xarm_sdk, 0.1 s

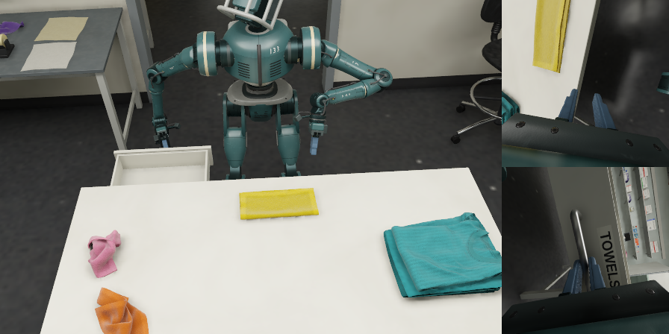R 114 -455 666, 95 27 -15, 15 1 99, 14. L 362 205 872, 54 -14 -83, -84 -1 -55, 29. Base. Camera 1829 -28 2281, -70 -1 -71, 2 100 -4
right.set_servo_cartesian([113.5, -454.8, 665.6, 98.6, -1.9, 105.4])
right.set_gripper_position(105)
left.set_servo_cartesian([362.0, 204.8, 872.3, -146.7, -6.8, -94.0])
left.set_gripper_position(224)
base.move(0.0, 0.0, 0.0)

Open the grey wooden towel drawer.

right.set_servo_cartesian([101.3, -454.8, 667.6, 98.6, -1.4, 105.4])
right.set_gripper_position(0)
left.set_servo_cartesian([361.6, 205.4, 872.2, -146.6, -6.9, -94.0])
base.move(0.3, 0.0, 0.0)
